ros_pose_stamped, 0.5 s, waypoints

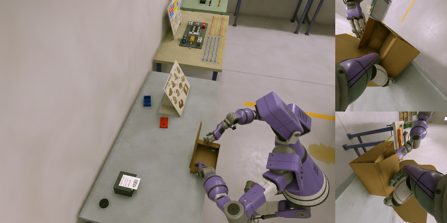R 515 -70 886, 73 14 -66, -14 99 6, 39, tips 15 18 125, 20 67 124, 4 76 125, -12 76 122. L 492 177 800, 40 11 -91, -17 98 5, 7, tips 12 -43 124, 21 -66 124, 4 -64 124, -12 -64 121. Base. Camera 327 1020 2202, 30 -64 -71, -90 -44 2
right_pose: {position: {x: 0.5149, y: -0.0699, z: 0.8861}, orientation: {x: -0.053, y: 0.911, z: 0.054, w: 0.406}}
right_gripper: {position: 0.0387}
right_thumb: {thumb_x: 0.0147, thumb_y: 0.0178, thumb_z: 0.1245}
right_index: {index_x: 0.0201, index_y: 0.0673, index_z: 0.1243}
right_middle: {middle_x: 0.0040, middle_y: 0.0758, middle_z: 0.1248}
right_ring: {ring_x: -0.0124, ring_y: 0.0759, ring_z: 0.1217}
left_pose: {position: {x: 0.4922, y: 0.1771, z: 0.8000}, orientation: {x: -0.080, y: 0.974, z: 0.041, w: 0.209}}
left_gripper: {position: 0.0073}
left_thumb: {thumb_x: 0.0121, thumb_y: -0.0431, thumb_z: 0.1240}
left_index: {index_x: 0.0205, index_y: -0.0664, index_z: 0.1241}
left_middle: {middle_x: 0.0042, middle_y: -0.0644, middle_z: 0.1240}
left_ring: {ring_x: -0.0123, ring_y: -0.0639, ring_z: 0.1209}
base: {forward: 0.0000, left: 0.0000, turn_left: 0.000}

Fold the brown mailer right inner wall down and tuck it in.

right_pose: {position: {x: 0.5177, y: -0.0517, z: 0.8396}, orientation: {x: -0.053, y: 0.921, z: 0.052, w: 0.381}}
right_gripper: {position: 0.0458}
right_thumb: {thumb_x: 0.0146, thumb_y: 0.0172, thumb_z: 0.1244}
right_index: {index_x: 0.0221, index_y: 0.0818, index_z: 0.1260}
right_middle: {middle_x: 0.0041, middle_y: 0.0757, middle_z: 0.1247}
right_ring: {ring_x: -0.0124, ring_y: 0.0761, ring_z: 0.1217}
left_pose: {position: {x: 0.4910, y: 0.1774, z: 0.7962}, orientation: {x: -0.080, y: 0.974, z: 0.043, w: 0.206}}
left_gripper: {position: 0.0000}
left_thumb: {thumb_x: 0.0131, thumb_y: -0.0494, thumb_z: 0.1220}
left_index: {index_x: 0.0207, index_y: -0.0664, index_z: 0.1243}
left_middle: {middle_x: 0.0043, middle_y: -0.0633, middle_z: 0.1238}
left_ring: {ring_x: -0.0123, ring_y: -0.0629, ring_z: 0.1209}
base: {forward: 0.0000, left: 0.0001, turn_left: 0.000}
